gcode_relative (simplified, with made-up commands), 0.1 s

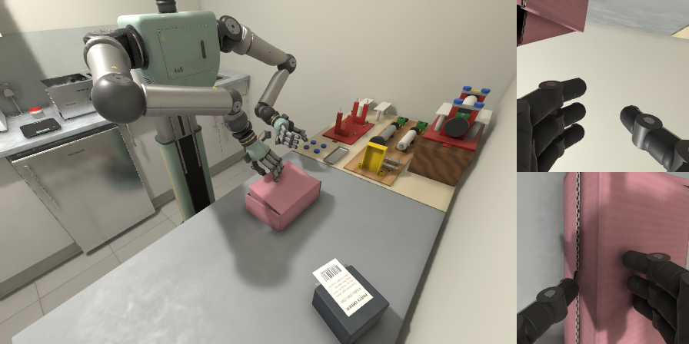R 510 13 106, 39 26 -88, 90 9 43, 41, tips 0 -30 144, 23 25 146, 0 28 146, -23 34 147. L 490 220 152, 96 -24 -15, 22 97 -12, 30, tips 0 24 145, 23 -23 147, 0 -23 147, -23 -23 147. Base. Camera 954 -491 613, -57 57 -59, 73 69 -4

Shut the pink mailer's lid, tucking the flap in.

T1 G91 G1 X-2.6 Y-1.0 Z-3.0 A-1.9 B2.4 C0.7 S45.7
T1 M100 (thumb) 0.0 -3.2 -0.1
T1 M100 (index) 0.0 2.0 0.0
T1 M100 (middle) 0.0 3.2 -0.2
T1 M100 (ring) 0.0 2.0 0.1
T2 G91 G1 X0.0 Y0.0 Z0.0 A0.0 B0.0 C0.0 S30.0
